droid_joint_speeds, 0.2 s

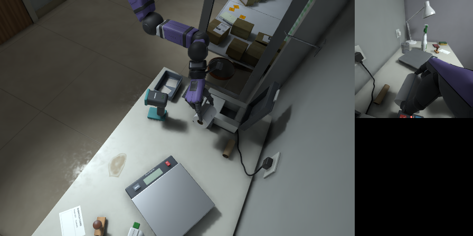R joints -81 32 77 64 -51 29, 277 616 935, 5 60 -80, 99 -10 -1, 46, tips 15 1 122, 15 90 122, 7 33 70, -8 29 64, -17 31 56. Torso joints 282. Base. Camera 796 672 1676, -50 -16 -85, -46 88 10

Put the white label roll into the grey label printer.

[-0.38, 0.20, -0.36, 0.10, 0.16, 0.16, 0.67, 0.000, 0.000, 0.000, 0.000, 0.000, 0.000, 0.000, 0.000, 0.000, 0.000, 0.000, 0.000, 0.000, 0.000, 0.000, 0.000, 0.000, 0.000, 0.00]
